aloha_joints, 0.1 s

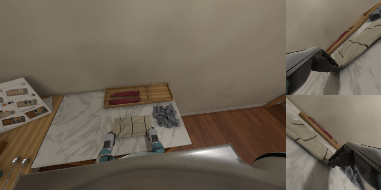R joints -16 17 -51 96 -72 -51 91, 283 -85 862, 43 0 -91, 90 -1 43, 0, tips 15 44 125, 22 53 126, 2 47 125. L joints -20 28 -44 101 -70 -43 95, 286 163 860, 42 -1 -91, -91 1 -42, 0, tips 15 -41 126, 22 -52 126, 6 -52 126. Torso joints 493. Base. Camera 96 -9 1543, 60 -8 -79, -13 -99 0
[-0.353, 0.481, -0.763, 1.762, -1.224, -0.755, 1.666, 0.00, 0.015, -0.041, 0.126, 0.022, -0.052, 0.126, 0.006, -0.052, 0.126, -0.287, 0.292, -0.885, 1.674, -1.263, -0.883, 1.597, 0.00, 0.015, 0.044, 0.125, 0.022, 0.053, 0.126, 0.002, 0.047, 0.125, 0.493, 0.000, 0.000, 0.000]

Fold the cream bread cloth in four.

[-0.356, 0.482, -0.763, 1.763, -1.227, -0.756, 1.669, 0.00, 0.020, -0.079, 0.108, 0.019, -0.031, 0.116, 0.005, -0.039, 0.119, -0.289, 0.293, -0.886, 1.675, -1.267, -0.884, 1.600, 0.00, 0.019, 0.078, 0.108, 0.018, 0.027, 0.113, 0.005, 0.039, 0.120, 0.493, 0.000, 0.000, 0.000]
